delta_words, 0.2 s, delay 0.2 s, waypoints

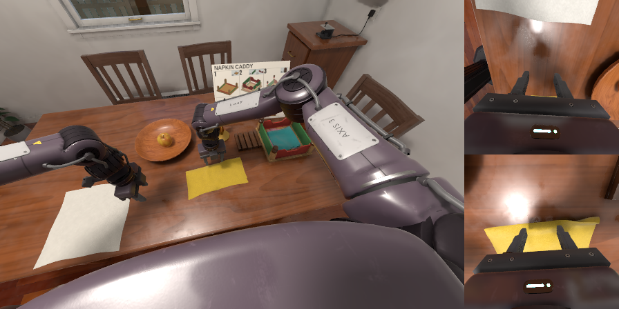R -83 626 384, 0 100 0, 96 0 27, 62. L -334 562 209, 0 100 0, -21 0 98, 51. Base. Head -12 56. Camera 671, 0 83 56, 100 0 0

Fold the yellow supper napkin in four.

R left 3 down 26 ccw 1 L left 1 tipaway 0 B500500500
